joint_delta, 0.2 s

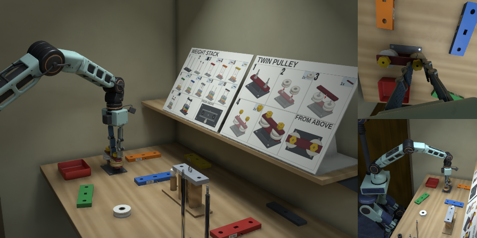R joints 14 51 27 71 -23 63 -168, 642 9 94, 0 0 -100, 4 -100 0, 29. Torso joints 309. Camera -325 -1220 628, 72 65 -25, 67 -74 0

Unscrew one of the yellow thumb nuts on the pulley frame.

R504501507499495503470486
